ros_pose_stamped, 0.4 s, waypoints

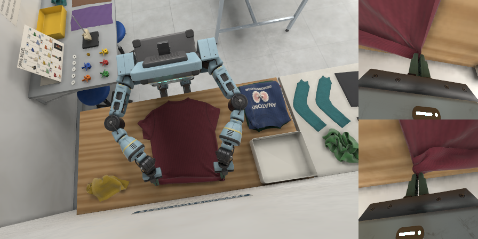R 743 -204 54, 53 4 -85, -10 100 -2, 5. L 763 217 54, 53 -4 -85, 8 100 0, 3. Base. Camera 768 45 1270, -33 -3 -94, 15 99 -9
right_pose: {position: {x: 0.7428, y: -0.2041, z: 0.0538}, orientation: {x: -0.049, y: 0.960, z: 0.005, w: 0.276}}
right_gripper: {position: 0.0050}
left_pose: {position: {x: 0.7627, y: 0.2174, z: 0.0544}, orientation: {x: 0.036, y: 0.961, z: -0.012, w: 0.274}}
left_gripper: {position: 0.0035}
base: {forward: 0.0000, left: 0.0000, turn_left: 0.000}

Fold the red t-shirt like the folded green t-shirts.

right_pose: {position: {x: 0.7515, y: -0.2038, z: 0.0328}, orientation: {x: -0.048, y: 0.957, z: 0.005, w: 0.287}}
right_gripper: {position: 0.0064}
left_pose: {position: {x: 0.7652, y: 0.2182, z: 0.0309}, orientation: {x: 0.037, y: 0.958, z: -0.013, w: 0.286}}
left_gripper: {position: 0.0000}
base: {forward: -0.0003, left: 0.0000, turn_left: 0.000}
